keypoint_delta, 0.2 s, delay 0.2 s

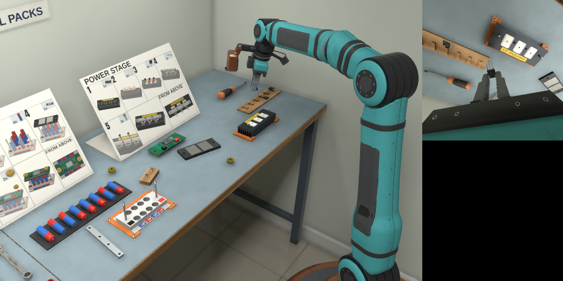R 158 713 1462, -17 98 8, -2 8 -100, 15. Camera 850, 0 55 84, 100 1 0

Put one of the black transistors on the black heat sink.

R494521408509500501482496520
